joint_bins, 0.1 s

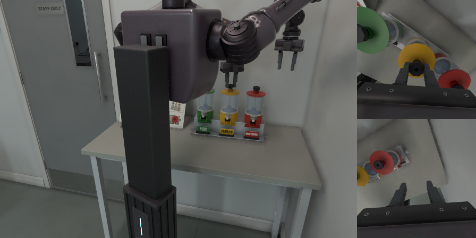R joints 129 30 -132 81 -77 36 132, 562 -250 1260, -1 0 -100, 0 -100 0, 45. L joints 117 -2 -133 75 -53 36 -143, 551 6 1141, 0 0 -100, 74 -67 0, 31. Torso joints 912. Base. Camera -624 -512 1491, 74 54 -39, 59 -81 -2

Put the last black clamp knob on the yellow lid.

128 128 128 128 128 128 128 103 133 125 120 131 140 132 96 0 128 128 128 128
